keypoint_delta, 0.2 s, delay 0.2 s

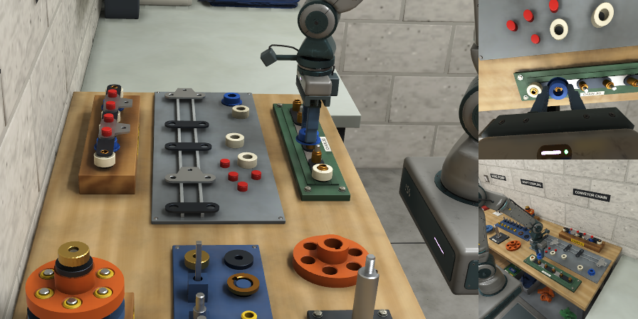R 162 619 1384, 0 100 0, -8 0 100, 36. Base. Camera 698, 2 44 90, 100 -5 0

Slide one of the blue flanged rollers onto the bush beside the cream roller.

R518506502500499510501499490 B500500500
